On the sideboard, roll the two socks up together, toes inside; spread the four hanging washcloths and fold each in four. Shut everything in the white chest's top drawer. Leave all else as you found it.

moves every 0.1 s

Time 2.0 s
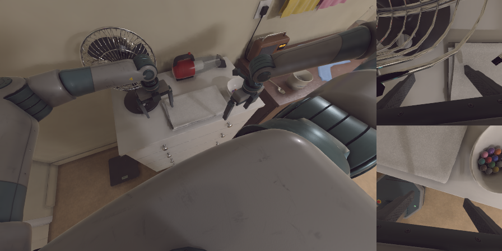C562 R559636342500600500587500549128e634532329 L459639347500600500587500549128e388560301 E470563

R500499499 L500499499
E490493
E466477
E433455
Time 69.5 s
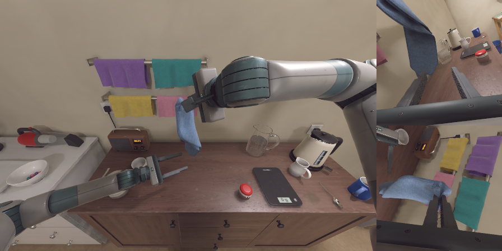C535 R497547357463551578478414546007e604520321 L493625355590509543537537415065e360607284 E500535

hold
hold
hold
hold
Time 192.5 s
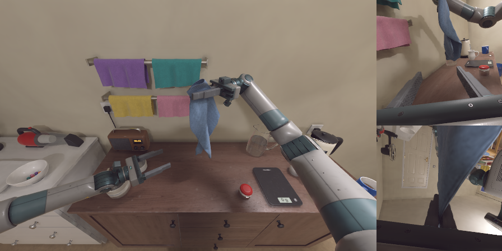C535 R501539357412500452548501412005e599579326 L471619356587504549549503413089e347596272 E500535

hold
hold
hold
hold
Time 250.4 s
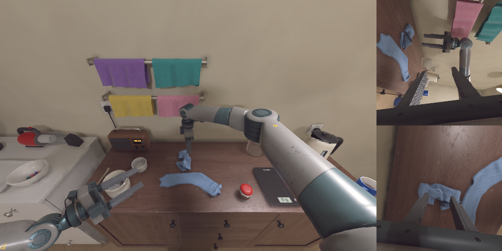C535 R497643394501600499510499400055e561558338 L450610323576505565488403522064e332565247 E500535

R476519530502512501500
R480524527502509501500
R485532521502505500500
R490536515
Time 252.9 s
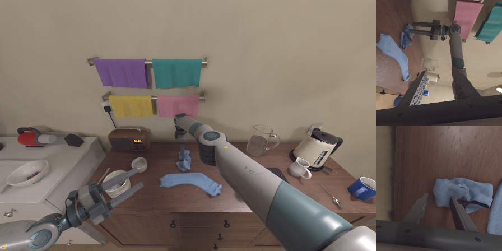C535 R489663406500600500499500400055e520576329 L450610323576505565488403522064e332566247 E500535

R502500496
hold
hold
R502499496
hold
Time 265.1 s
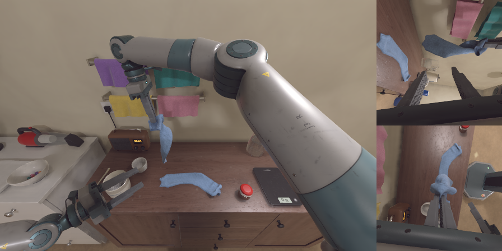C535 R462570364517599500499500400005e526511325 L450610324576505565488403522064e332566248 E500535

hold
hold
hold
hold
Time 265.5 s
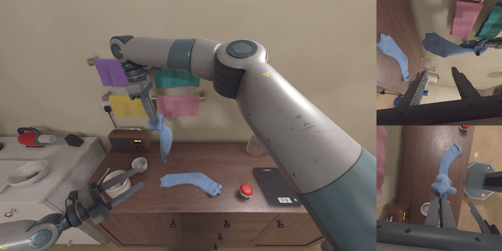C535 R462570364517599500499500400005e526511325 L450610324576505565488403522064e332566248 E500535

hold
hold
hold
hold
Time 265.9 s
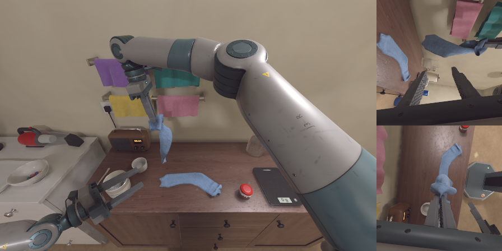C535 R462570364517599500499500400005e526511325 L450610324576505565488403522064e332566248 E500535

hold
hold
hold
hold
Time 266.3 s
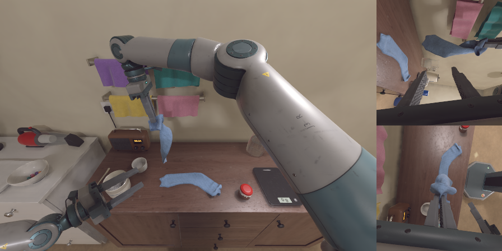C535 R462570364517599500499500400005e526511325 L450610324576505565488403522064e332566248 E500535

hold
hold
hold
hold
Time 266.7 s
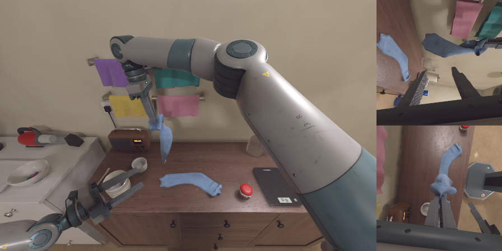C535 R462570364517599500499500400005e526511325 L450610324576505565488403522064e332566248 E500535

hold
hold
hold
hold
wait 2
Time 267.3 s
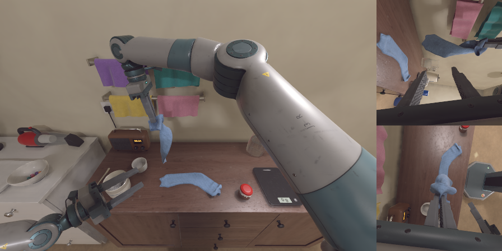C535 R462570364517599500499500400005e526511325 L450610324576505565488403522064e332566248 E500535

hold
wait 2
R502499498500496500500
R502500498500491501500
R502501498500485502500
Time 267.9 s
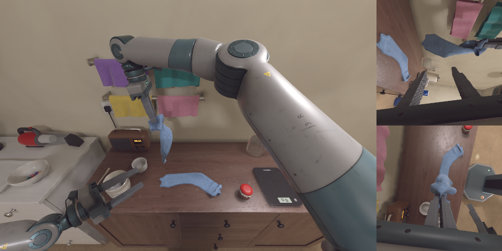C535 R462571364517599501506500400005e527511325 L450610324576505565488403522064e332566248 E500535

R502501498500481502500
R501502497500479503500
R501502497499478503500
R501502497499477503500
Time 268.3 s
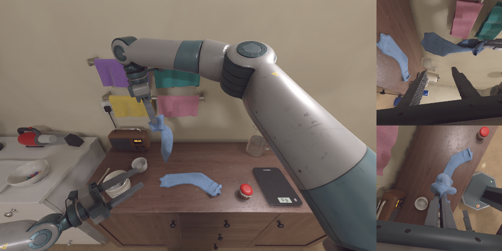C535 R462572363512599504532500405005e531511326 L450610324576505565488403522064e332566248 E500535

R501502497500477502500
R502502497500477502500
R501502497500478502504e509502503
R501502497499478503500
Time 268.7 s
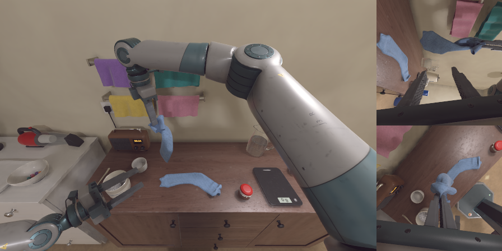C535 R462573363508599507557501418005e536513328 L450610324576505565488403522064e332566248 E500535

R501501497500478503500
R501502497500477503500
R501502497500477502500
R501502497499478502500
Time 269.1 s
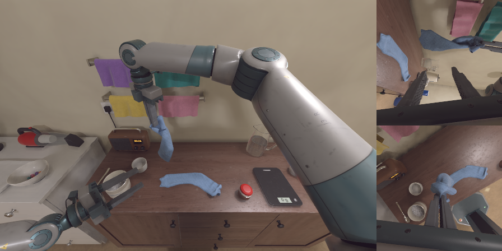C535 R461574362503600509578503438005e540514330 L450610324576505565488403522064e332566248 E500535

R501502496500478501500
R502502496500478500500
R502502496501477499500
R502503496501477498500e500502501
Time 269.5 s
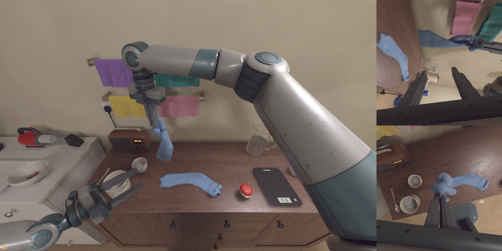C535 R462575361500600509593503462005e543517331 L450610324576505565488403522064e332566248 E500535

R502503496501478497500
R502503496501478497500
R502503495501478497500
R503503496501477498500
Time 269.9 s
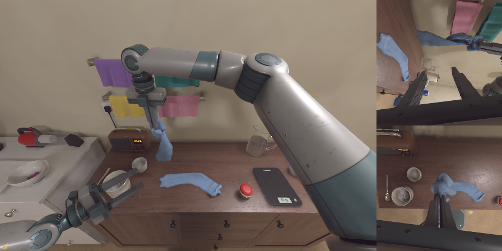C535 R462577360501599511599500490004e543517331 L450610324576505565488403522064e332566248 E500535

R503502496501477498500
R503502496501478498500
R502502496501478497500
R502503496501478497500
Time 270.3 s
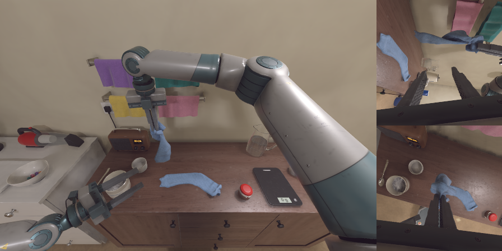C535 R462578359501599512598497518004e545519332 L450610324576505565488403522064e332566248 E500535

R502503496501477497500
R502503496501477498500e502503501
R502503497501478498500
R502503497501478499500
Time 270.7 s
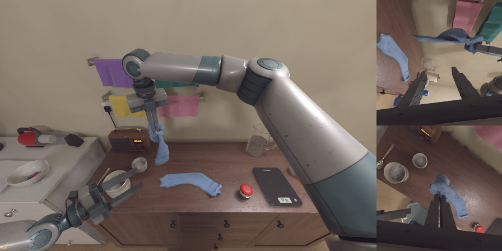C535 R463579358500599513589494545004e546520332 L450610324576505565488403522064e332566248 E500535

R502502497500478500500
R502502497499477501500
R502503497499477501500
R502503498499477501500
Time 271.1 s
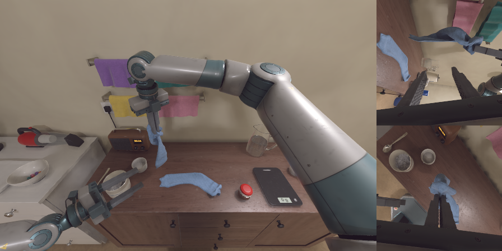C535 R463581358496599512573495569004e549523334 L450610324576505565488403522064e332566248 E500535

R502503498499478501500
R502502498499478501500
R502503498499478501500e506508502
R502503498499477501500
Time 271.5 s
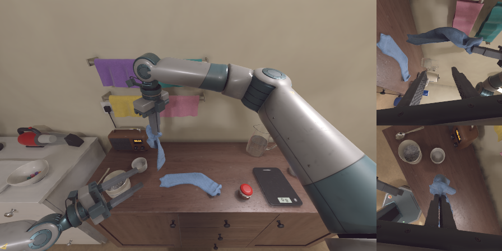C535 R463582358491599509551497586004e551526335 L450610324576505565488403522064e332565248 E500535

R502503498499477502500
R502502497499477502500
R502502497499478501500
R503503497499478501500
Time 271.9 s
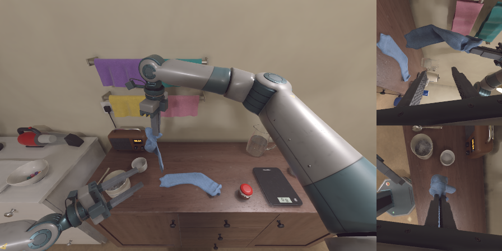C535 R463583357488599504524499597004e554529335 L450610324576505565488403522064e332565247 E500535

R502503497499478501500
R502502498499482501500
R502501498499487501500
R502500499500493501500
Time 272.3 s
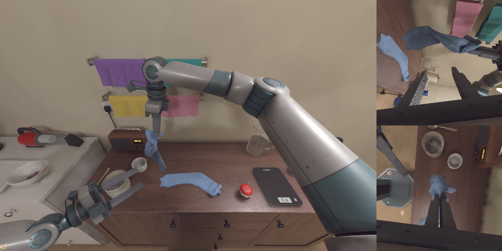C535 R464584357486599500503500600004e554532336 L450610324576505565488403522064e332565247 E500535

hold
R501499499500499500500
hold
hold
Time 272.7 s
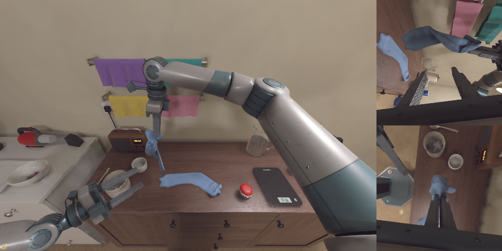C535 R464584357486599500502500600004e555533336 L450610324576505565488403522064e332565247 E500535

hold
hold
hold
hold
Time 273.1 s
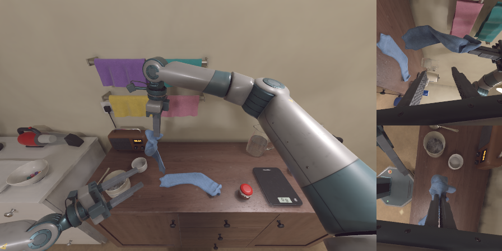C535 R464584357486599500502500600004e554533336 L450610324576505565488403522064e332565247 E500535

hold
hold
hold
hold
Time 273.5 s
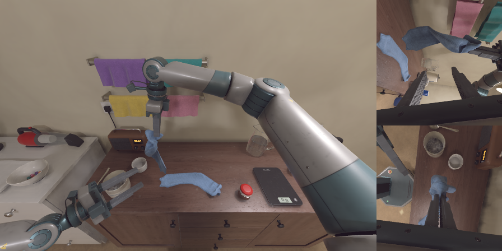C535 R464584357486599500502500600004e554533336 L450610324576505565488403522064e332565247 E500535

hold
hold
hold
hold
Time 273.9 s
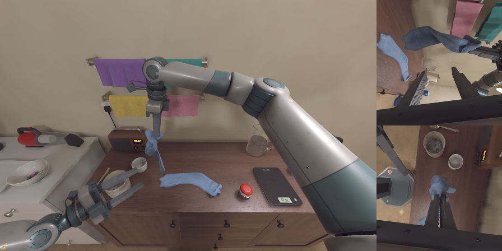C535 R464584357486599500502500600004e554533336 L450610324576505565488403522064e332565247 E500535

hold
hold
R500501498500503500500
R499504497500507500500
R498508497500512500500e496499500
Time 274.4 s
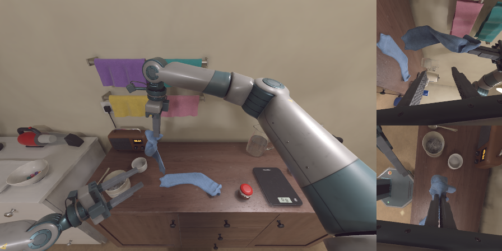C535 R463585357486599500505500600004e554533336 L450610324576505565488403522064e332565247 E500535

R497510496500516499500
R496510496499518499500
R495511496499518500500
R495511496499518500500
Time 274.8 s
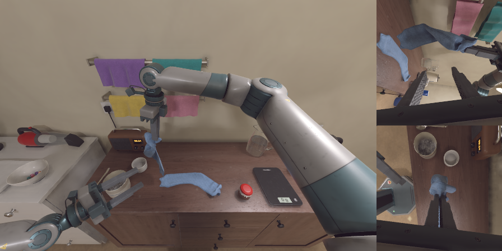C535 R462589356488599502526501596004e553533336 L450610324576505565488403522064e332565248 E500535

R496511496500518500500
R496511496500518499500
R496511496499519499500
R496511496499519499500
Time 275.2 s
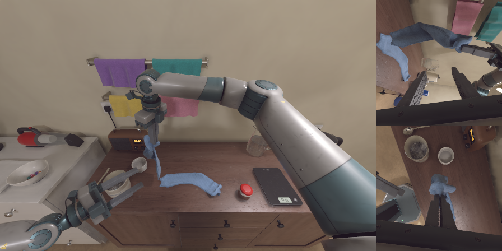C535 R460593355489599504548501588004e550534336 L450610324576505565488403522064e332565248 E500535

R496511497499518500500
R497513497499517500500
R499515497499516500500
R502518497500513499500e495507501
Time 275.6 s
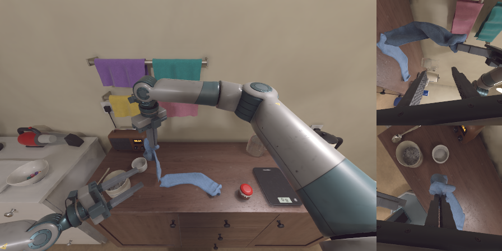C535 R458598354491599505566502575004e548536337 L450610324576505565488403522064e332565248 E500535

R505521498500511499500e498507501
R508523499500509499500
R511523500499510499500
R515521501499510499500
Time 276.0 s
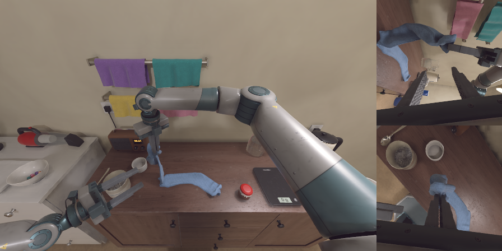C535 R460607354493600506575501566004e549539337 L450610324576505565488403522064e332565248 E500535

R518519501499510498500
R519518501499510498500
R519518500499510498500
R519518501499511499500
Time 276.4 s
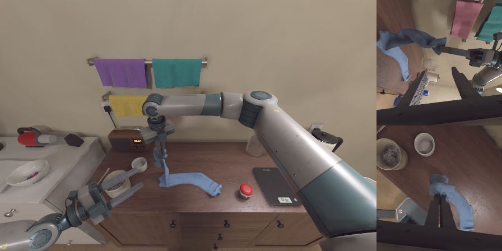C535 R466614355496600505583500556004e553543338 L450610324576505565488403522064e332565248 E500535

R520518501499512499500
R520517501499513499500
R521516501499514499500
R521516501499515499500
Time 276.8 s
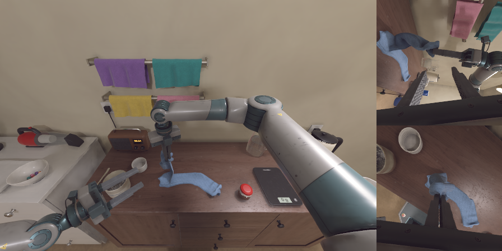C535 R473621355498600504591500542004e558547338 L450610324576505565488403522064e332565247 E500535

R522516502499516500500e516507500
R522515501498516500500
R522515501498515500504
R521516501498515500500
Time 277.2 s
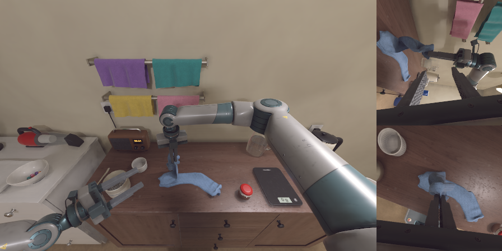C535 R481627356499600502597500523004e565550338 L450610324576505565488403522064e332565248 E500535

R521516501499515499500
R521516501499516499500
R520515501499515499500
R518512501499512500500
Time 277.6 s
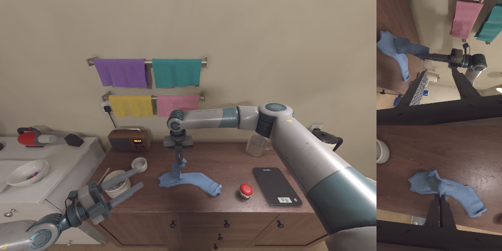C535 R488633357500600501600500504004e570553337 L450610324576505565488403522064e332565247 E500535

R514509501499509500500
hold
hold
R501499499500501500500
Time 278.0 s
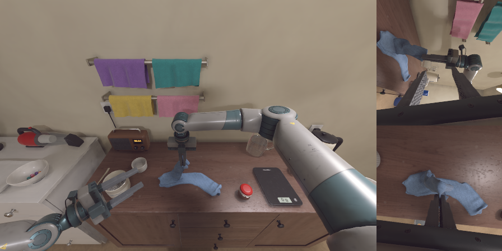C535 R491635357500600500600500496004e573555337 L450610324576505565488403522064e332565247 E500535

hold
hold
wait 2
R505500499501502500500
R509502499501505500500
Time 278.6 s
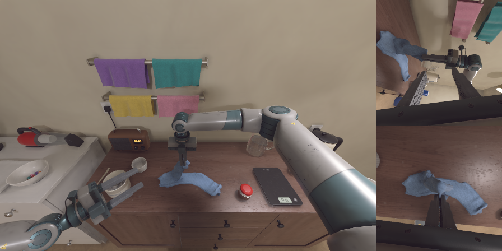C535 R492636357500600500600500494004e573555337 L450610324576505565488403522064e332565247 E500535

R515503499500507500500
R519504499500509500500
R521505500500510500500
R521505500500511500500e516501497
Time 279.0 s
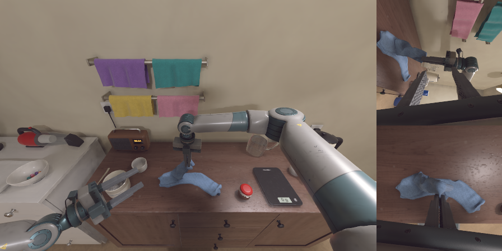C535 R498637357500600500599500483004e579556336 L450610324576505565488403522064e332565247 E500535

R521505500500511500500
R521504500500511500500
R522505500500511500500
R522505499500511500500
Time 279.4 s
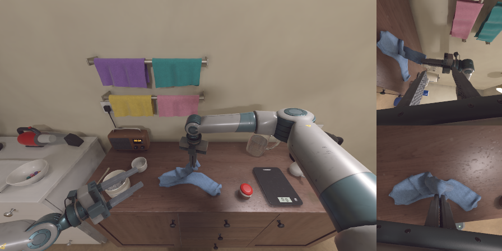C535 R506639358500600500595500470004e585556334 L450609324576505565488403522064e332565247 E500535

R522505499500510500500
R521505499500510500500
R518504500500509500500
R513503499500506500500
